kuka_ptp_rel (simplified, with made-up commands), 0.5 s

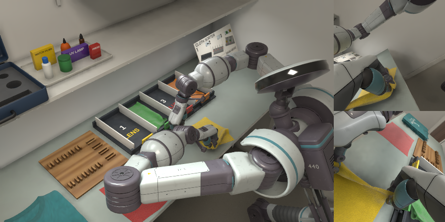R joints 128 32 -97 112 92 -66 -14, 622 26 39, 6 -32 -94, -3 95 -32, 0, tips 18 50 153, 30 60 154, 6 59 153. L joints 130 61 -113 141 102 -22 -24, 428 13 43, -6 -33 -94, -3 94 -33, 0, tips 16 -56 152, 32 -62 154, 4 -67 158. Torso joints 309. Base. Camera -143 965 1131, 53 -57 -63, -72 -69 2

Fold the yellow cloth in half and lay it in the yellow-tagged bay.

R: PTP_REL {A1 -0.23, A2 -2.49, A3 -0.41, A4 -1.04, A5 -0.79, A6 -0.64, A7 1.65}
R: GRIP(0.2)
L: PTP_REL {A1 -2.47, A2 2.96, A3 1.03, A4 -0.31, A5 4.95, A6 -0.98, A7 -7.33}
SET_torso({t1 0.8})
